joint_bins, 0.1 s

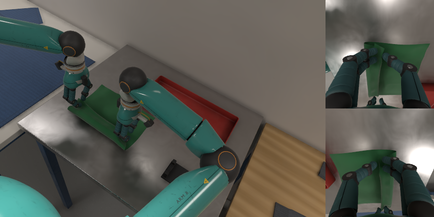R joints 119 58 -63 108 -79 100 89, 475 -97 42, -1 0 -100, -98 18 1, 11, tips 0 -15 145, 12 13 146, -12 13 147. L joints 140 62 -93 101 -69 84 55, 514 115 44, 0 1 -100, 98 -19 0, 10, tips 0 15 145, 12 -13 147, -12 -13 147. Torso joints 313. Base. Camera 49 -288 725, 64 15 -75, 39 -91 15

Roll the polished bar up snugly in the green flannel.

135 129 126 130 125 124 126 29 128 128 128 128 128 128 128 128 128 129 129 132 121 129 135 122 29 128 128 128 128 128 128 128 128 128 127 128 128 128
